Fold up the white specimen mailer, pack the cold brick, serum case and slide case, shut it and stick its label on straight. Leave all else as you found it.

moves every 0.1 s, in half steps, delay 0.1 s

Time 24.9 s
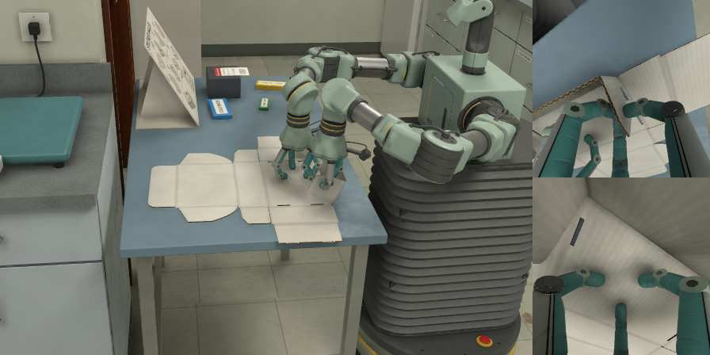C529 R523718647499600499514499401050t500467635i528518635m470517635e543664715 L537707611490599499514500401001t500510632i506495632m496495632e590658561

Ri506500503 L486522499
Ri507499503 L494516501m509508491
Rt500498501
Ri508499503m499502502
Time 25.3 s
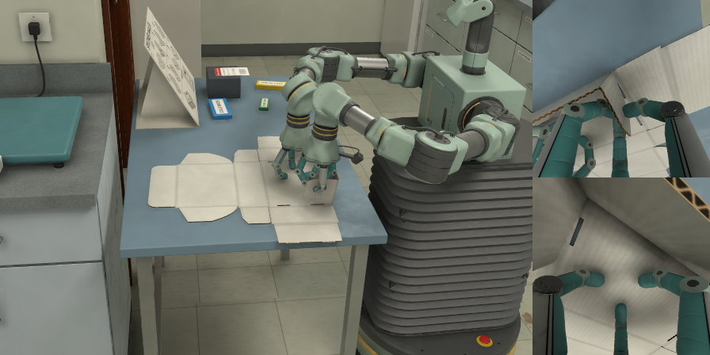C529 R523718647499600499514499401051t500467634i528518634m470517634e543665715 L534709611492600499514501401001t500510632i506495632m496495632e588659563

hold
Rt500498501 L499512502t500492495i490506492m508507492
Ri509499504 L502508501t500497498i496503497m504503497
Rm499502503 L506504502t500501500i500500501m499500500
Rt500498500 L512498501t500502500i501499500m498499500
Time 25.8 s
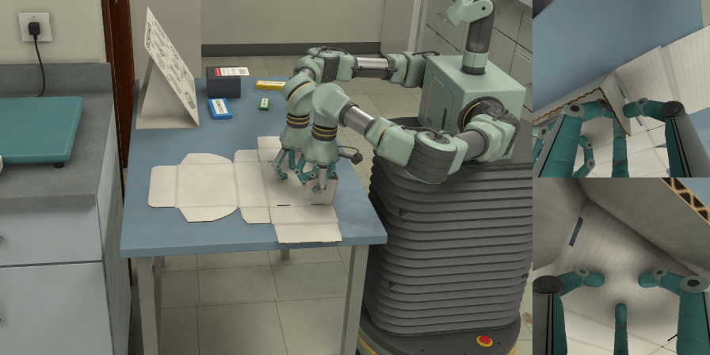C529 R523718647500600499513499401051t500466634i528517634m470517634e543665715 L534709611492600499514501401001t500511632i507496633m495495632e588659563

R505516506m499503503 L516492502t500503500i502498500m497498500
R502484507t500499500i509500504 L516482502t500504500i503498499m497498500
R498442509 L512476501t500510500i510495499m490495500
R494402511t500501501i508500504 L493450499t500517501i516491500m483492500
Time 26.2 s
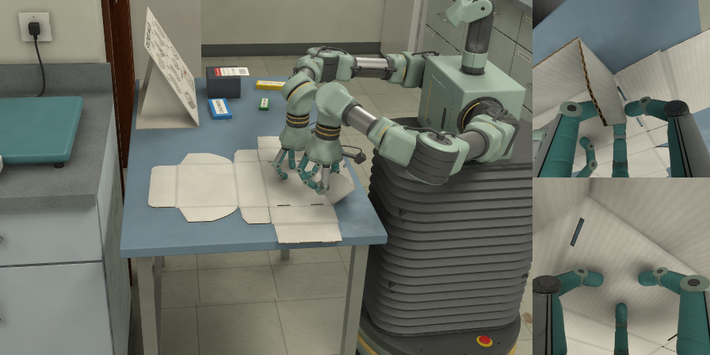C529 R523718647500600499513499401055t500465634i533516636m470518636e543664715 L536708611491600499514500401009t500515632i510494632m492493632e589659562

R491374515i498501499m500499499 L474422495t500518504i518490503m481491503
R489388544496500499500i494501497m501498498 L463410476504500498500t500511503
R481416577490500500500i493500497 L464420452509500495500t500505501m492496502
R476450610487500497500 L478450420515500491500
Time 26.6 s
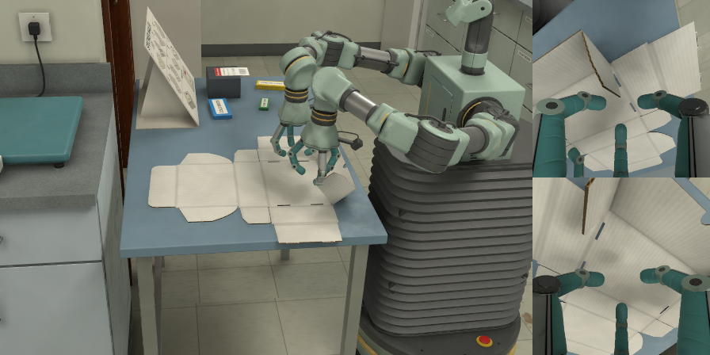C529 R521699653500600498514498401053t500466635i532517635m470518635e544651720 L531696607492600501514502401050t500534635i528483635m472483635e589651564

R475474624486500499500 L494478397517500488500
R479492633488500499500 L508508382515500491500m499500500
R484504632491500498500e491530632 L516530381509500495500
R489514633 L518552388
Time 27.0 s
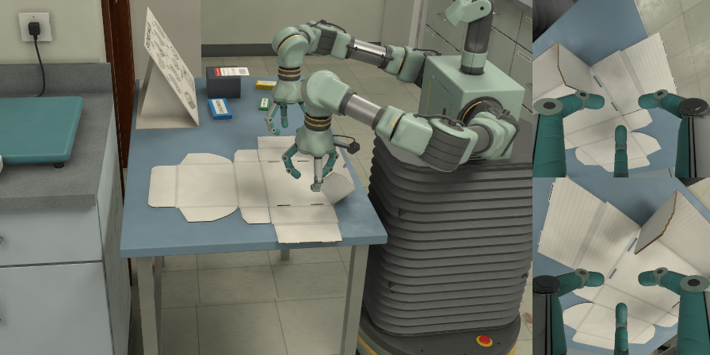C529 R517696673501600491514491401052t500466635i530517635m470517635e542652743 L530695590498600510514510401052t500534635i529483635m471483635e596652559

R491522632 L517566399501500498500
R491532629 L514584417
R493542624 L512596436
R494566606 L509580459
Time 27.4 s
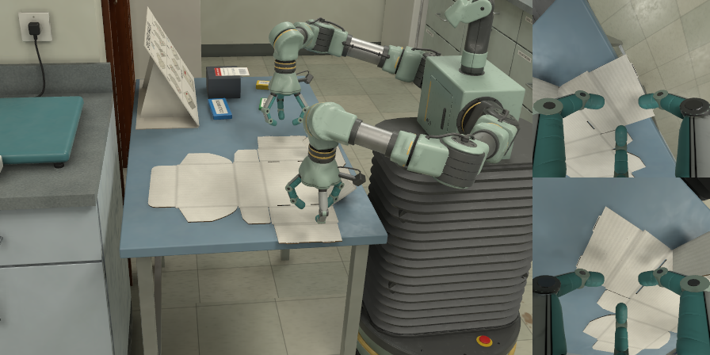C529 R516701694501599490514490401052t500466635i530517635m470517635e544657762 L532708575499599511514511402052t500534635i529483635m470483635e601659553

R495586582
R498578552
R499548527
hold
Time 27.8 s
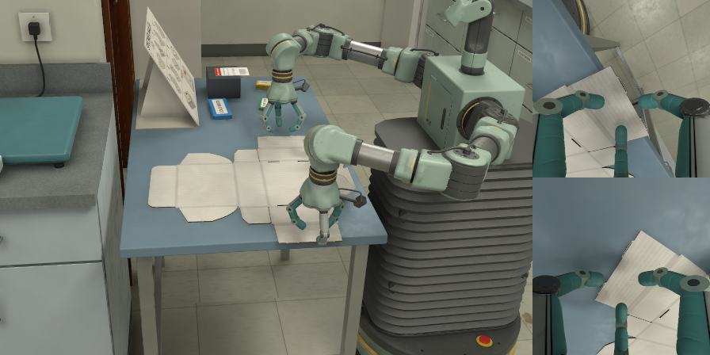C529 R515713704502599490514490401052t500466635i530517635m470517635e546665772 L533714572499599510514510402052t500534635i529483635m470483635e603663552

L502498501
hold
hold
R507498501500504500500 L488496499500504500500
R511498499500508500500 L478496496500508500500
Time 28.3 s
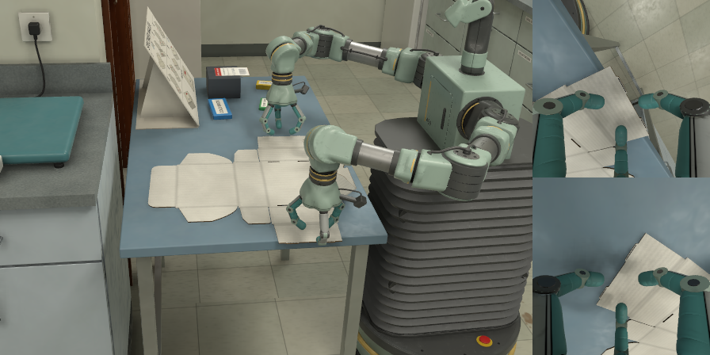C529 R515714705502599490513490401052t500466635i530517635m470517635e546666772 L533714572499599510514510402052t500534635i529483635m470483635e602663552

R511498499 L478496496500508500500
hold
hold
hold
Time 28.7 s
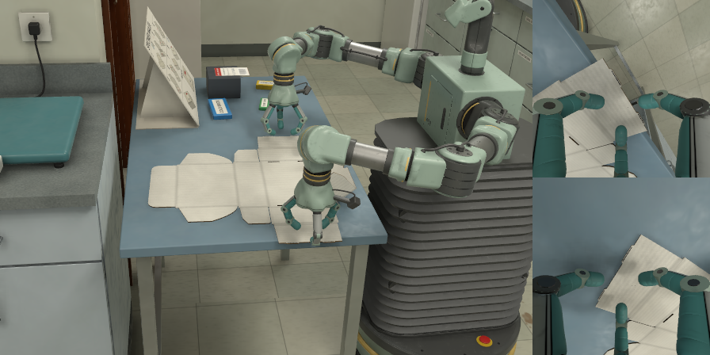C529 R516714704501600490510490401052t500466635i530517635m470517635e546666773 L530714571499599510510510401052t500534635i529483635m470483635e600662554

hold
R504512495 L501512508
R503526490 L499526514
R505530484 L498530522
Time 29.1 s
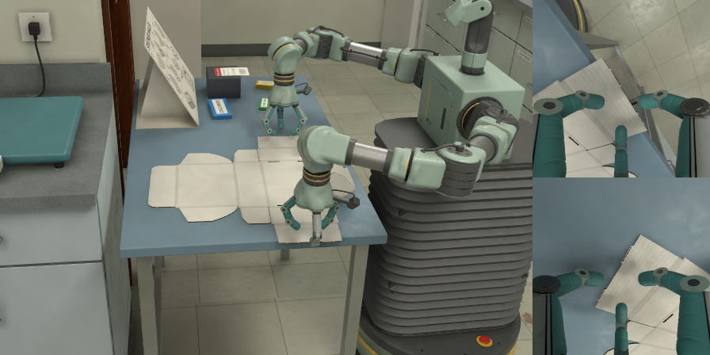C529 R516715704501599490510490401052t500466635i530517635m470517635e546667772 L529716572499599510510510401052t500534635i529483635m470483635e599663554

R503522480 L499522524
R504510475 L498508529e489502507
R505502474 L500500530e489498507
R506500479 L500500523e489498507
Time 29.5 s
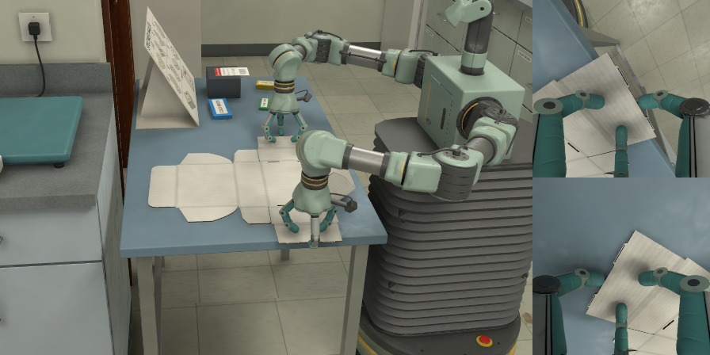C529 R517718700501600490510490401052t500466634i530517635m470517635e545669769 L529718576499599510510510401051t500534635i529483635m471483635e598664554

R504498488t500500501 L501496516
R503486492 L500486510t500497500
R503472492t500504500 L500470510
R503456490t500506499 L500456513t500494499
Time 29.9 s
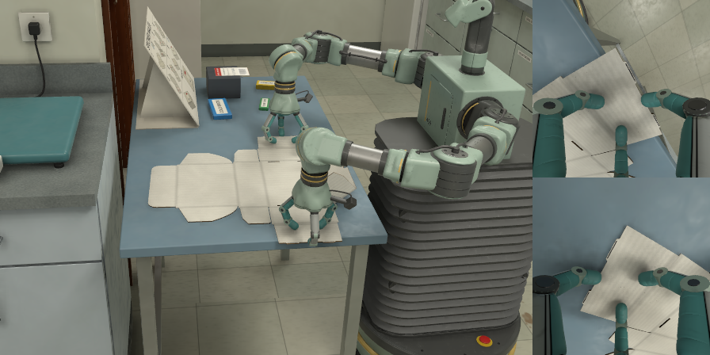C529 R517717698501600491510491401055t500462637i530517635m470517635e544668768 L529717577499599510510510401054t500538636i529483635m470483635e598663555

R504446485497500500500 L501446518t500493498
R506446479t500508497 L500446526t500492497
R506448472t500510496 L500448533t500490496
R508456466t500511496 L498454539t500489496
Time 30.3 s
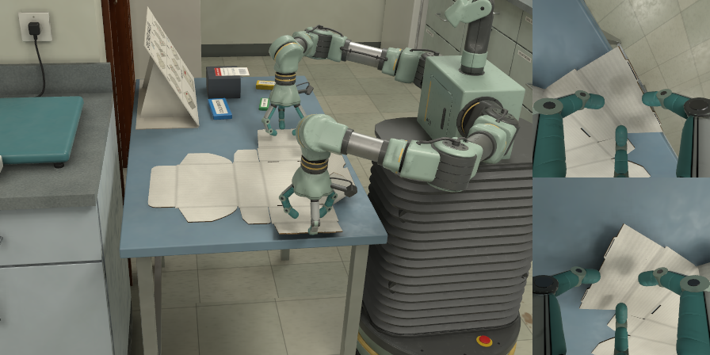C529 R517709696501599490509490401056t500460637i530517635m470517635e544663765 L529709579499600510511510401055t500540637i529483635m470483635e597659556

R508462463t500512495 L497462540t500488496
R508476471t500513495 L499476534t500487496
Lt500486496
Rt500511498 L501500516503502500500t500486496
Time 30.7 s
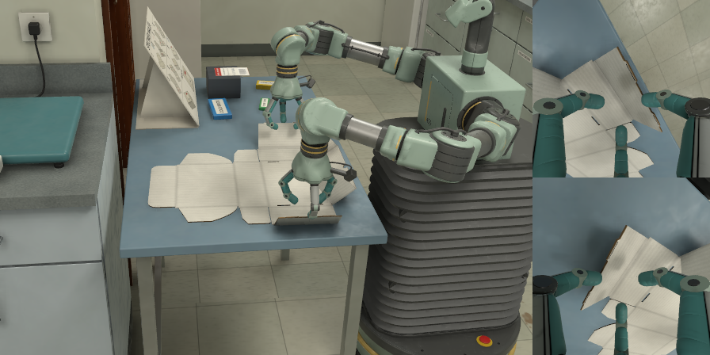C529 R517703692501600490510490401053t500465634i530517635m470517635e543659761 L528703583499600509511509401054t500538635i529483635m470483635e596656558

Lt500488496
Rt500505502 Lt500490498
Lt500494500
Rt500501503 Lt500498503
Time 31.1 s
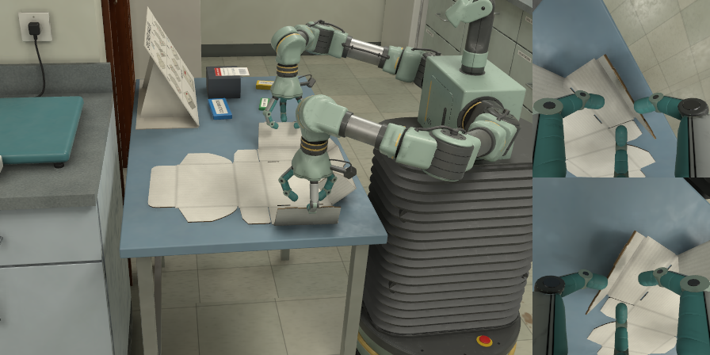C529 R517703691501600490510490401049t500471632i530517635m470517635e543658761 L528703584499600509510509401046t500526629i529483635m470483635e595656558

Rt500500503 Lt500502504
Lt500504505
Rt500499502 Lt500505505
Rt500499502 Lt500506505
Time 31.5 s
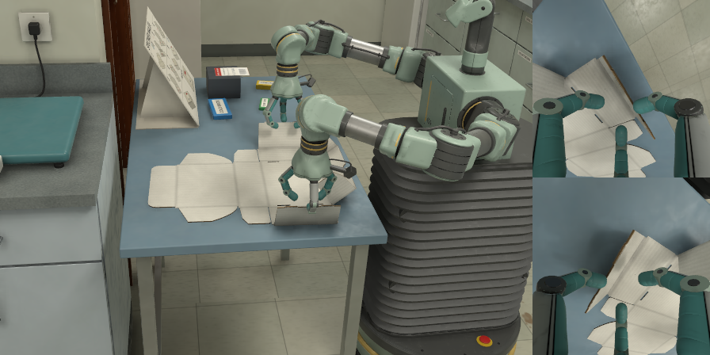C529 R517702691501600490510490401050t500469634i530517635m470517635e543658761 L528703585499600510510510401047t500528631i529483635m470483635e595656558

Lt500505505
R502508497t500501502 L500508503t500504504
R482496504t500501502 L482496494t500501503
R455480509t500502502 L457480484
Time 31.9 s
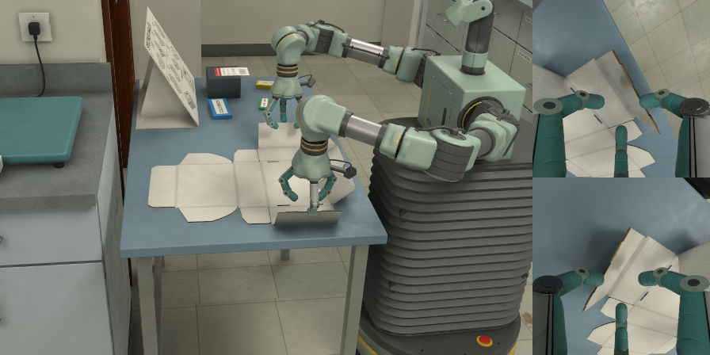C529 R517703691501600490510490401053t500465636i530517635m470517635e543658760 L528703584499600509510509401053t500537635i529483635m470483635e595655558

R425480495 L426480488t500497501
R410490479t500500499 L406488503
R407508461 L399506523t500500499
R407522451 L397522532t500500499
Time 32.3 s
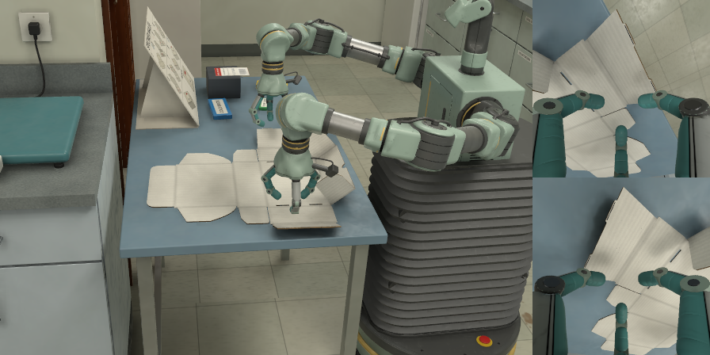C529 R504701689502599490510489401052t500467636i530517635m470517635e542656752 L514701584500599511510511401051t500534636i529483635m470483635e584653569

R424546451 L414546532
R445570457 L437570532
R472566471 L466566524
R489542484
